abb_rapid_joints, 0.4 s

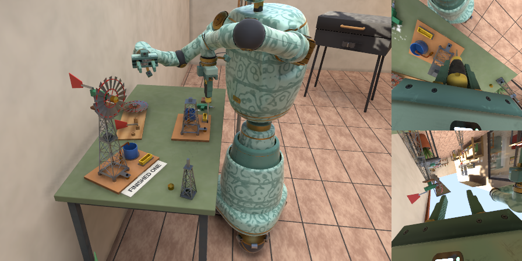R joints 42 38 -24 101 -83 63 107, 538 -115 307, 25 97 -7, -97 25 0, 46. L joints 119 18 -106 125 126 -85 111, 335 39 221, 0 1 -100, 26 96 1, 33. Torso joints 298. Base. Camera 939 1034 729, -41 -75 -51, -88 48 0
T_ROB_R: MoveAbsJ [42.2,37.7,-24.0,100.7,-82.7,63.5,106.6], vmax, fine, tool0;
T_ROB_R: g_MoveTo 46.5;
T_ROB_L: MoveAbsJ [119.3,18.1,-106.3,124.6,126.3,-85.5,111.2], vmax, fine, tool0;
T_ROB_L: g_MoveTo 33.0;
Set_torso [298.1];
Set_base [0.0,0.0,0.0];

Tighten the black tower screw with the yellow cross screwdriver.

T_ROB_R: MoveAbsJ [42.3,37.8,-23.9,100.9,-82.7,63.4,106.9], vmax, fine, tool0;
T_ROB_L: MoveAbsJ [118.2,12.4,-108.5,121.8,123.3,-81.3,121.1], vmax, fine, tool0;
T_ROB_L: g_MoveTo 22.8;
Set_torso [297.2];
Set_base [0.2,0.0,0.0];
